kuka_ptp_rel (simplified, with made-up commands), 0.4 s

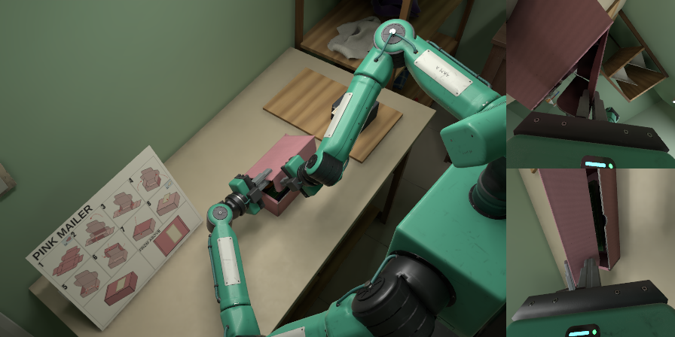R joints 96 14 -117 116 -135 75 22, 541 10 132, 60 4 -80, -79 -6 -61, 0. L joints 32 29 -42 88 123 -53 44, 595 23 133, 5 -100 -6, 58 -2 82, 7. Torso joints 665. Base. Camera 11 596 1253, 45 -40 -80, -72 -69 -6

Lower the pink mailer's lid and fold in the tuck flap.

R: PTP_REL {A1 -2.94, A2 -1.27, A3 -2.33, A4 0.67, A5 -6.95, A6 2.60, A7 4.57}
L: PTP_REL {A1 -3.50, A2 -0.98, A3 2.14, A4 0.57, A5 -2.65, A6 -0.33, A7 -13.15}
L: GRIP(0.3)
